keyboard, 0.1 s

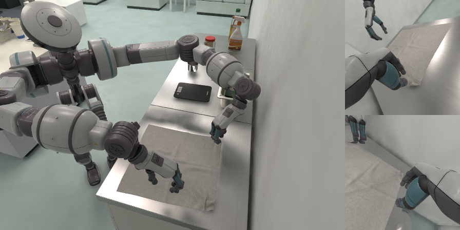R -31 695 432, 0 100 1, 97 0 -24, 49, tips 22 23 154, 30 92 155, 6 92 155. L 216 746 706, 0 100 -1, 74 1 67, 14, tips 22 -41 154, 29 -75 154, 6 -75 155. Camera 805, 0 66 75, 100 0 0

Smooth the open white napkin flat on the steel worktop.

L> a10 f5 s1 q1 x1
